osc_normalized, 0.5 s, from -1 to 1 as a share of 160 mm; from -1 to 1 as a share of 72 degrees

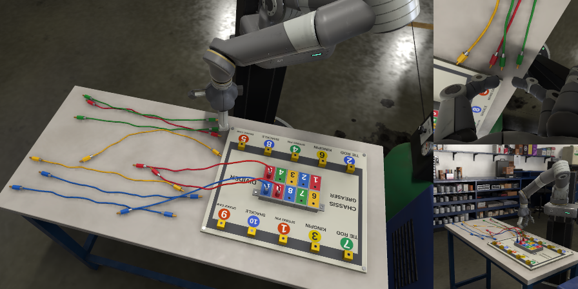R 234 -242 59, -5 1 -100, -99 12 5, 23, tips 0 -24 158, 30 125 157, 0 22 160, -30 124 157. Base. Camera 910 -408 919, -55 12 -83, 22 97 0

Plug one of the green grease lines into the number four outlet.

[-0.008, 0.004, -0.065, 0.000, 0.000, 0.000, 0.70, 0.000, 0.000, 0.000, 0.000, 0.000, 0.000, 0.000, 0.000, 0.000, 0.000, 0.000, 0.000, 0.000, 0.000, 0.000]
